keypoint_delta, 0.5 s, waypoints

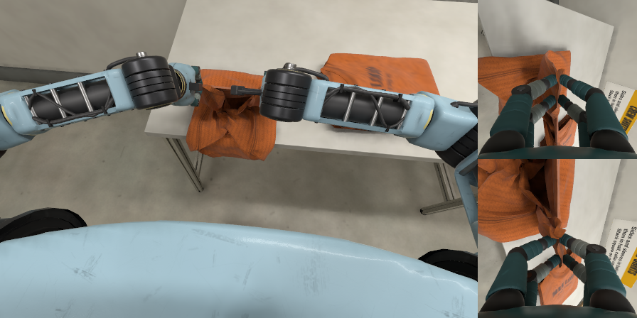R 84 423 365, 7 74 67, 7 -67 74, 1, tips 19 -8 129, 19 9 131, -19 14 130, -19 -2 130. L -117 422 387, 7 74 67, 8 -67 74, 0, tips 19 9 132, 19 -6 132, -19 -9 131, -19 7 132. Base. Head 6 66. Camera 1389, 0 91 41, 100 0 0

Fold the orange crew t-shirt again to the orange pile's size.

R495553474503477524502481515t500517491i500469480m500471484r500527481 L496553473500478518500482521t500477487i500533478m500530480r500467477 B500500500 E500500
